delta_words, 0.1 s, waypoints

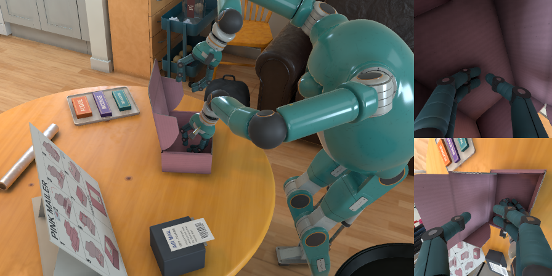R -30 730 1252, -51 86 -4, 86 51 6, 39, tips 0 -30 145, 12 26 147, -12 26 147. L -22 948 1213, -38 90 23, -76 -44 47, 7, tips 0 13 145, 12 -12 147, -12 -12 147. Base. Camera 970, 2 60 80, 100 -4 0

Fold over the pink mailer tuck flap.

R left 43 up 71 near 13 tipaway 1 cw 6 tipright 8 close 3t500503500i500500500m500500500 L right 3 down 18 near 3 tipaway 0 open 20t500501501i500482505m500480506 B500500500
